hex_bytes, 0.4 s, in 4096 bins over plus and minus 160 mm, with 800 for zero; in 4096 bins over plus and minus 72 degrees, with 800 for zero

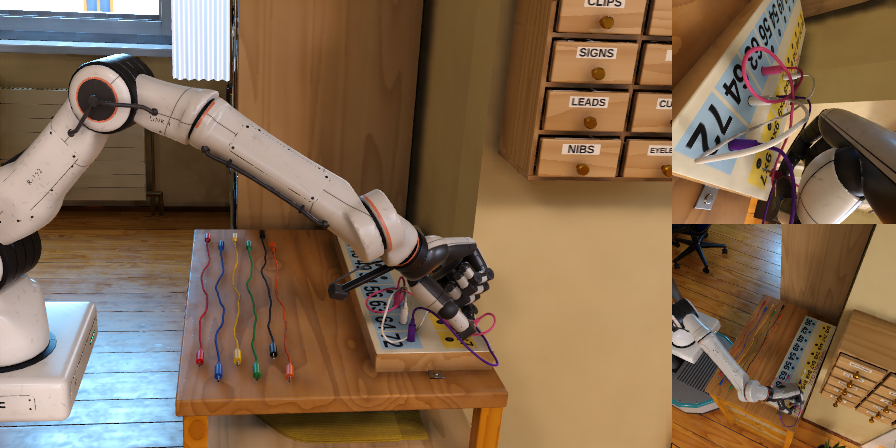R 254 599 1152, 66 73 -15, 23 0 97, 0, tips 24 54 154, 26 79 156, 9 64 89, -15 61 79, -31 59 72. Base. Camera 1438, 2 35 94, 100 -5 0

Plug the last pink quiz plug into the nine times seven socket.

8167ED7B2800800800FFF800800800800800800800800800800800800800800800800800800
